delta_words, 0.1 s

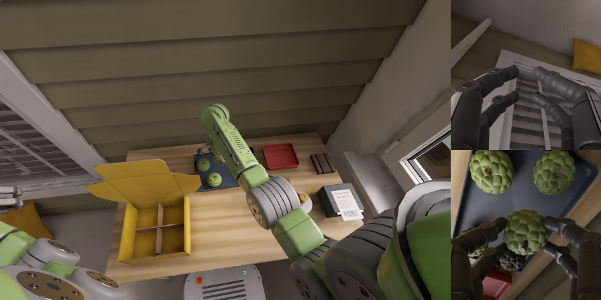R -19 701 453, 5 99 9, -62 -3 78, 41, tips 18 -29 146, 18 28 146, -18 29 146, -18 -28 146. L -668 597 208, -13 96 26, -90 0 -44, 16, tips 18 15 146, 18 -16 146, -18 -16 147, -18 16 147. Base. Camera 804, 0 82 57, 100 0 0

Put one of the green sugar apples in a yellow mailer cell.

R right 4 up 42 near 40 ccw 7 close 15t500507498i500490498m500490497r500511497 L near 1 tipaway 0 open 1t500500500i500500500m500500500r500500500 B500500500
